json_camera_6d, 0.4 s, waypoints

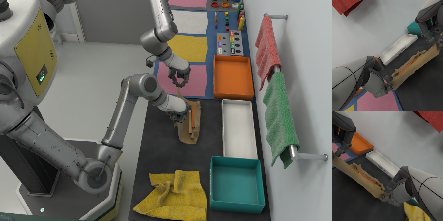R 41 36 1178, 2 64 76, 100 1 -4, 0, tips 17 43 134, 18 58 135, 7 49 68, -11 46 60. L 57 -110 1299, 3 64 76, -98 -13 14, 0, tips 17 -43 132, 18 -58 133, 7 -49 67, -11 -46 60. Base. Camera 1036, 0 -64 -77
{"right": {"position": [0.041, 0.036, 1.178], "rotation": [0.038, -0.765, 0.643, 0.999, 0.014, -0.043], "gripper": 0.000, "thumb": [0.017, 0.043, 0.134], "index": [0.018, 0.058, 0.135], "middle": [0.007, 0.049, 0.068], "ring": [-0.011, 0.046, 0.060]}, "left": {"position": [0.057, -0.110, 1.299], "rotation": [-0.194, 0.753, -0.629, -0.981, -0.132, 0.145], "gripper": 0.000, "thumb": [0.017, -0.043, 0.132], "index": [0.018, -0.058, 0.133], "middle": [0.007, -0.049, 0.067], "ring": [-0.011, -0.046, 0.060]}, "base": [0.000, 0.000, 0.000]}

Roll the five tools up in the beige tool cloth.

{"right": {"position": [0.013, 0.045, 1.193], "rotation": [0.038, -0.764, 0.644, 0.999, 0.013, -0.043], "gripper": 0.000, "thumb": [0.018, 0.059, 0.128], "index": [0.020, 0.043, 0.129], "middle": [0.007, 0.049, 0.068], "ring": [-0.012, 0.046, 0.061]}, "left": {"position": [0.029, -0.101, 1.314], "rotation": [-0.195, 0.753, -0.628, -0.981, -0.133, 0.145], "gripper": 0.000, "thumb": [0.018, -0.054, 0.128], "index": [0.020, -0.049, 0.129], "middle": [0.007, -0.049, 0.067], "ring": [-0.011, -0.046, 0.060]}, "base": [0.000, 0.000, 0.000]}
